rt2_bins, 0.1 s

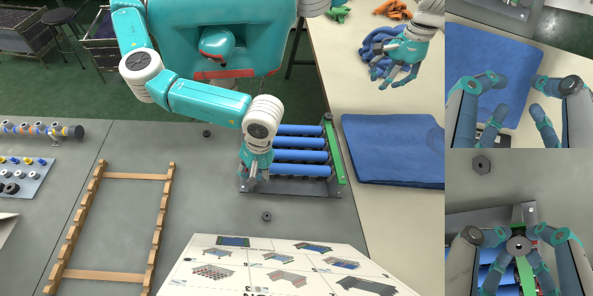R 500 61 878, 0 0 -100, -88 -48 0, 27, tips 0 -20 123, 20 0 123, 0 20 123, -19 0 124. L 307 438 1001, 1 -1 -100, -57 -82 0, 38, tips 0 25 123, 26 0 123, 0 -26 123, -26 0 123. Base. Camera 787 -21 1417, -56 0 -83, 5 100 -3

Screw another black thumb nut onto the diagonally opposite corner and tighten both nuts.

0 128 128 128 127 128 85 233 128 133 125 118 128 124 128 116 123 139 128 123 128 128 128 128 128 128 179 128 128 128 128 128 128 128 128 128 128 128 128 128 128 128
